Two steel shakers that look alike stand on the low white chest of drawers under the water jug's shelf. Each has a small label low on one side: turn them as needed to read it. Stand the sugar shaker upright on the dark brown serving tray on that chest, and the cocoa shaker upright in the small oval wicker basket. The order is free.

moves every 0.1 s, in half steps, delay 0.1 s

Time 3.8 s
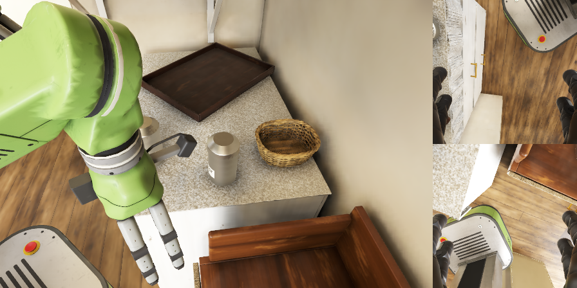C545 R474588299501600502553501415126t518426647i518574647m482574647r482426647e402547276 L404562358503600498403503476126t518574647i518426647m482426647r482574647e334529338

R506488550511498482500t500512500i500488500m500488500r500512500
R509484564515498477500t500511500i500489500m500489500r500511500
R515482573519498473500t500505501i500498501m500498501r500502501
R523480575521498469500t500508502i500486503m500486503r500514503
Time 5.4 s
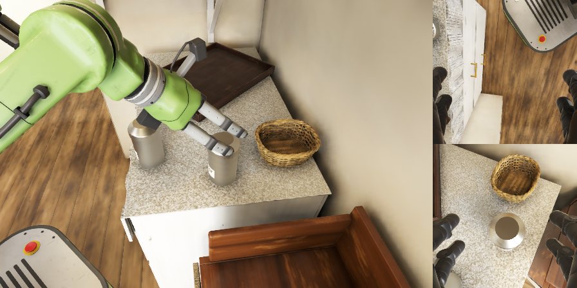C545 R499576341555574540559500419102t518440647i518559647m482559647r482441647e405556274 L404562358503600498403503476126t518574647i518426647m482426647r482574647e334529338

hold
hold
R498498498
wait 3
R502514502t500507500i500494500m500494500r500506500
R508534504t500513500i500488500m500488500r500512500
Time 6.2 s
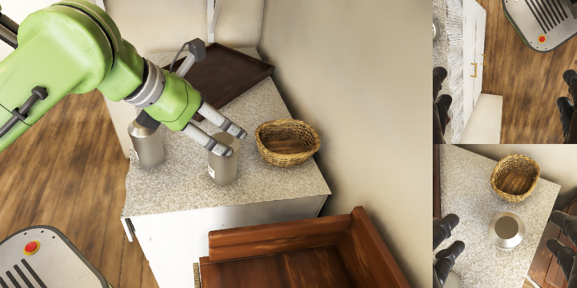C545 R499576341555573540559500419102t518440647i518559646m482559646r482441646e405556274 L404562358503600498403503476126t518574647i518426647m482426647r482574647e334529338

R512556505t500513500i500487500m500487500r500513500
R514568507i500488500m500488500r500512500
R512564507502502498500i500488500m500488500r500512500
R508554504t500503500i500488500m500488500r500512500
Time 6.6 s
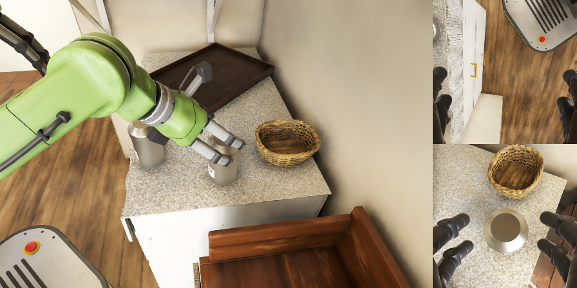C545 R502590343555573539558500419073t518454647i518543646m482543646r482457646e405557274 L404562358503600498403503476126t518574647i518426647m482426647r482574647e334529338

R504538504t500505500i500488500m500488500r500512500
R502522502t500508500i500494500m500494500r500506500
R500510500t500510500i500501500m500500501r500499500
Rt500512500m500501500r500499500
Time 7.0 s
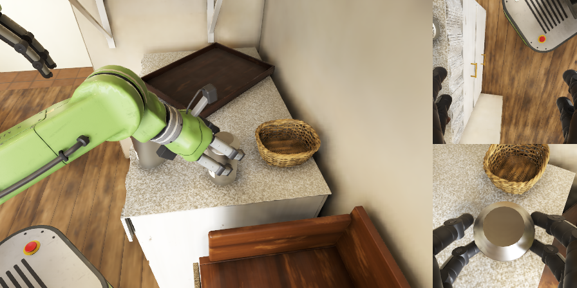C545 R503596343556573540558500418059t518461647i518537647m482536647r482463647e405557274 L403562358503600498403503476126t518574647i518426647m482426647r482574647e334529338

Rt500505499i500488498m500489498r500511498
Rt500513497i500472493m500473493r500526494
Rt500521494i500458486m500460486r500537488
Rt500524494i500461487r500537488
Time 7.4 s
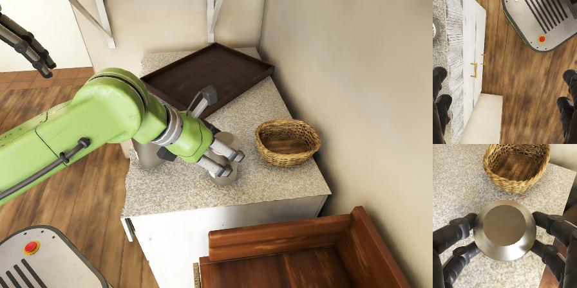C545 R503596343556573540558500418053t519464646i518534646m482533646r482465646e405557274 L404562358503600498403503476126t518574647i518426647m482426647r482574647e334529338

Rt500522494i500464487r500538487
R500498500i500464488m500465488
R500490500500498500500
R500476504500496500500
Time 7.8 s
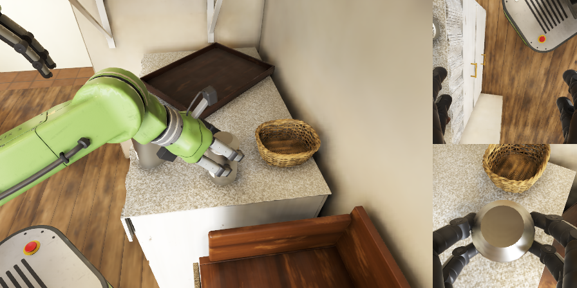C545 R503596343555573540558500419054t519464646i518534646m482532646r482465646e405557274 L404562358503600498403503476126t518574647i518426647m482426647r482574647e334529338

R495454516500492500500
R490442534500488500500
R483456563500484500500
R478480589500482502500
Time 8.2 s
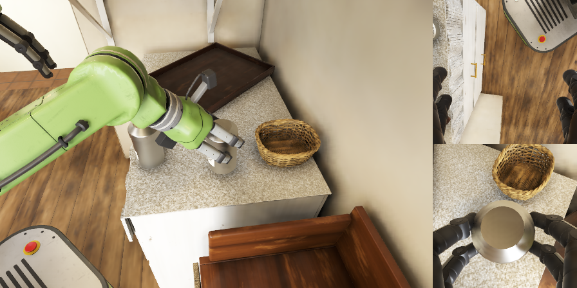C545 R501587349553573543563500423053t519464646i518533646m482532646r482465646e409557277 L404562358503600498403503476126t518574647i518426647m482426647r482574647e334529338

R475494601500482502500
R473496605500482500500
R471498603500482500500
R471498603500482502500
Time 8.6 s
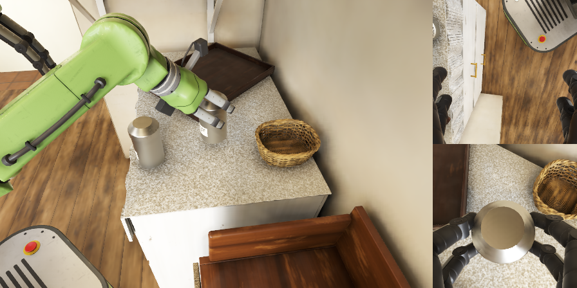C545 R495586373545574549574500433053t520464646i518533646m482532646r482465646e417556286 L404562358503600498403503476126t518574647i518426647m482426647r482574647e334529338

R473498603500480502500
R473498603500480500500
R475498599500482500500
R476498591500484502500
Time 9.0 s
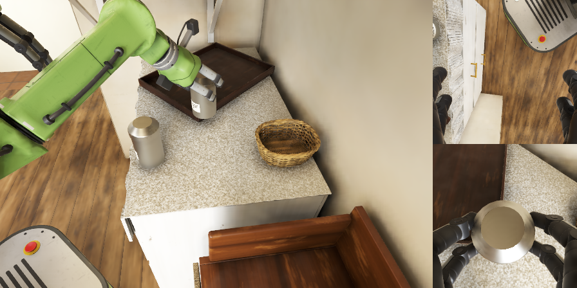C545 R490586393539575554581499442053t520464646i518533646m482532646r482465646e424554298 L404562358503600498403503476126t518574647i518426647m482426647r482574647e334529338

R479498573500486502500
R485498553500490500500
R493498526
R496496506502498500500
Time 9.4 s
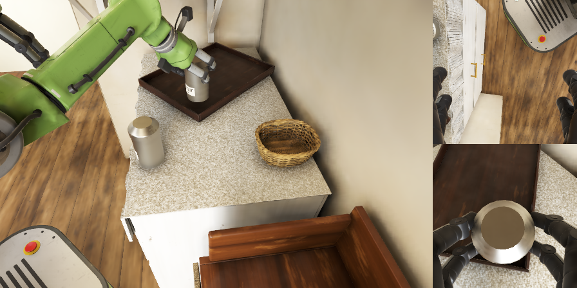C545 R486587407534576556586499449053t520464646i518533646m482532646r482465646e427551306 L404562358503600498403503476126t518574647i518426647m482426647r482574647e334529338

R498498498
hold
hold
R500506498i501465488m501465487r501538487
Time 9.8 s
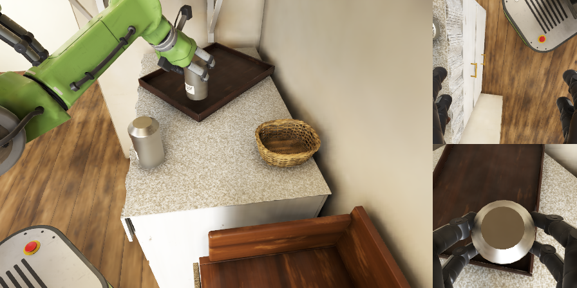C545 R486587407533576557586500449053t520464646i518533646m482532646r482465646e427551306 L404562358503600498403503476126t518574647i518426647m482426647r482574647e334529338

R500516498498500502500i501465488m501465487r501538487
R500524498i501465488m501465487r501538487
R500524498498500502500i501465488m501465487r501538487
R500524498t498523494i501465488m501465487r501538487
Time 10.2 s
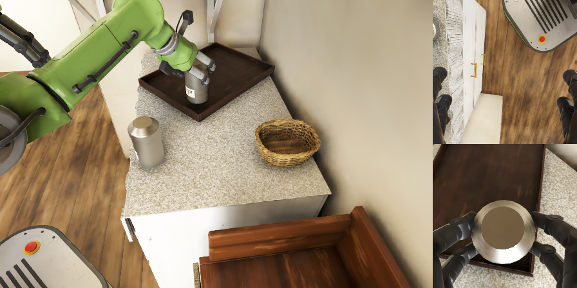C545 R486592407532577555586500449053t520464646i518533646m482532646r482465646e427551306 L404562358503600498403503476126t518574647i518426647m482426647r482574647e334529338

R500520498i501465488m501465487r501538487
R498514498i502465488m502465487r501538487
R498508498t499523494i502465488m502465487r502538487
R498506498i502465488m502465487r502537487
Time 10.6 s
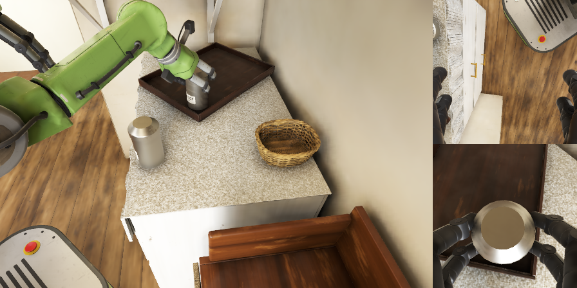C545 R486595407532577555586500449053t519464646i518534646m482532646r482465646e427551306 L404562358503600498403503476126t518574647i518426647m482426647r482574647e334529338

Ri502465488m502465487r502537487
Ri502465488m502465487r502537487
Ri502465488m502465487r502537487
Rt499517496i501473492m501473491r501529492
Rt500506499i500490498m500490498r500510498
R498504498t500499500i500500501m500501500r500499500
Rt500499500i500501500m500501500r500499500
Rt500499500i500501500m500501500r500499500
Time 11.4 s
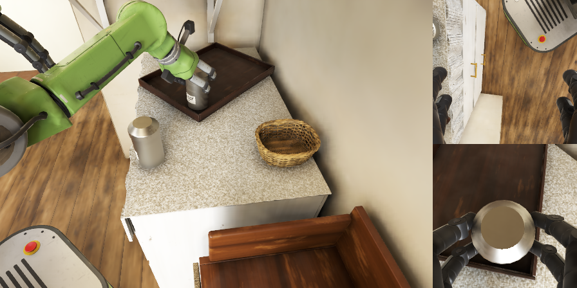C545 R486595407532577555586500449057t519462646i518535647m482534646r482463646e427551306 L404562358503600498403503476126t518574647i518426647m482426647r482574647e334529338

Rt500498500i500502500m500502500r500499500
R498500498t500494500i500506500m500507500r500495500
Rt499488500i500513500m500515500r500488500
R498496496t499484500i500517500m500518500r500484500
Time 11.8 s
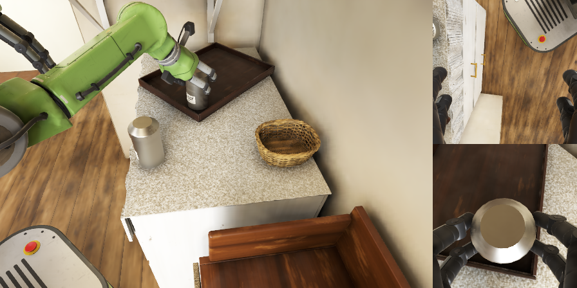C545 R486595407532577555586500449069t519456646i518541646m482540646r482458646e427551306 L404562358503600498403503476126t518574647i518426647m482426647r482574647e334529338

R489492483t499485500i500517500m500518500r500483500
R480488465t500491500r500489500
R467482444498500500500m500506500
R457478428498500502500
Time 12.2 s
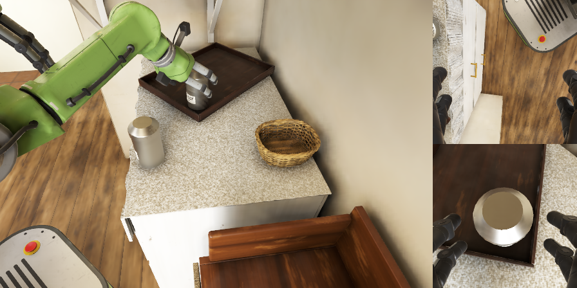C545 R481592398532577555586500449099t518442646i518557647m482558647r482443646e423554300 L404562358503600498403503476126t518574647i518426647m482426647r482574647e334529338

R452476418494502504500
R450474414490502506500
R450472412488502507500
R452472412488502507500
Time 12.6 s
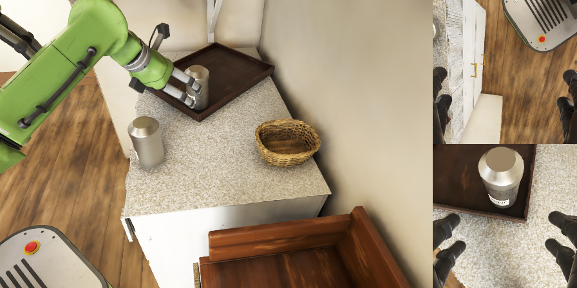C545 R472588382530581550586500449100t518442646i518558647m482558647r482442646e415556286 L404562358503600498403503476126t518574647i518426647m482426647r482574647e334529338

R456472410488504507500
R458470408486504509500
R460470412486502507500
R464472418488502507500
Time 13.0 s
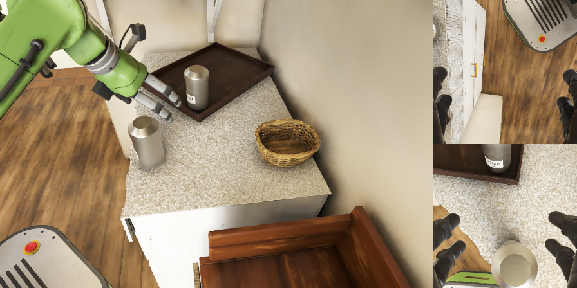C545 R463582363526587542585500447100t518442646i518558647m482558647r482442646e408554274 L404562358503600498403503476126t518574647i518426647m482426647r482574647e334529338

R471478435490502506500
R480486453492502504500
R489492475
hold
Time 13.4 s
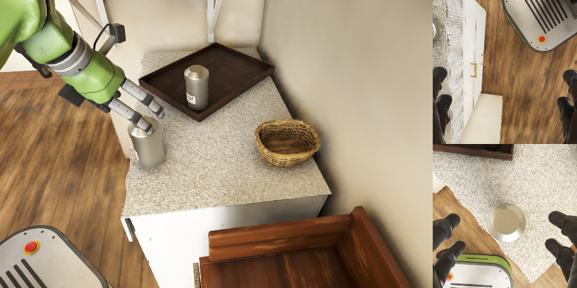C545 R458578352524589538584500446100t518442646i518558647m482558647r482442646e405552269 L403562358503600498403503476126t518574647i518426647m482426647r482574647e334529338

hold
hold
hold
R502514502t500504500i500497500m500497500r500504500
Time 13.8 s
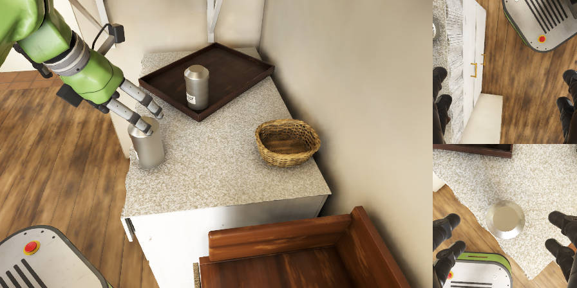C545 R458578352524590537584500446100t518442646i518558647m482558647r482442646e405552269 L404562358503600498403503476126t518574647i518426647m482426647r482574647e334529338

R506532506t500510500i500491500m500491500r500510500
R507550512t500513500i500488500m500488500r500513500
R509560514i500488500m500488500r500513500
R508558510i500488500m500488500r500513500
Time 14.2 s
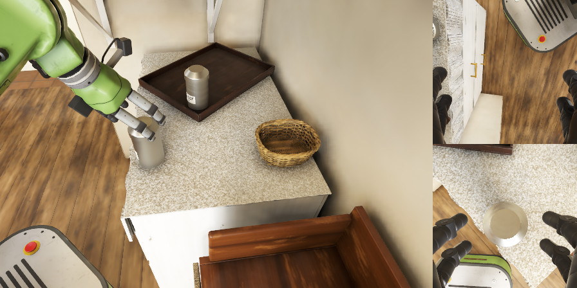C545 R460588354524590537584500446077t518454646i518547646m482547646r482454646e405554269 L404562358503600498403503476126t518574647i518426647m482426647r482574647e334529338

R506546508502500500500t500503500i500488500m500488500r500513500
R502532504t500504500i500488500m500488500r500512500
R502518502t500507500i500489500m500489500r500505500
R500508500t500509500i500500501m500495500r500500501
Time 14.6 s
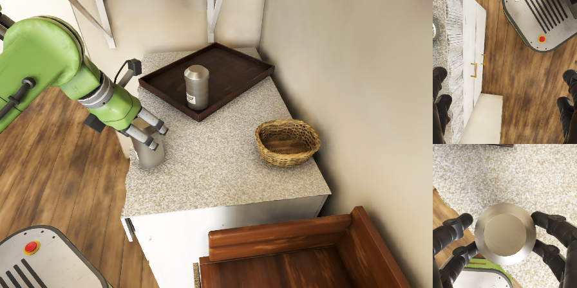C545 R461596356524589538584500446059t518460646i518535647m482535647r482464646e405555269 L403562358503600498403503476126t518574647i518426647m482426647r482574647e334529338

Rt500512500i500501500m500501500r500499500
Rt500504499i500491498m500491498r500511498
Rt500511498i500475493m500476494r500525494
Rt500520495i500461487m500462487r500536488
